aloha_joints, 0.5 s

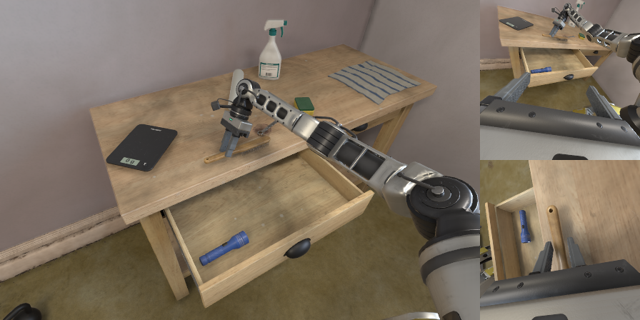R joints 56 59 -19 37 -100 98 -65, 476 -565 920, 30 44 -85, 59 -78 -20, 29. L joints 35 35 -14 134 -83 78 -9, 328 48 1093, 7 -92 -39, -99 -11 9, 110. Torso joints 389. Camera 360 70 1505, 8 -71 -70, -99 -11 1
[0.616, 0.610, -0.242, 2.337, -1.445, 1.366, -0.165, 1.00, 0.977, 1.032, -0.337, 0.639, -1.750, 1.715, -1.140, 0.26, 0.389]

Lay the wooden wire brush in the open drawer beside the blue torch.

[0.616, 0.610, -0.242, 2.337, -1.445, 1.366, -0.165, 1.00, 0.943, 1.027, -0.330, 0.654, -1.737, 1.691, -1.133, 0.26, 0.389]
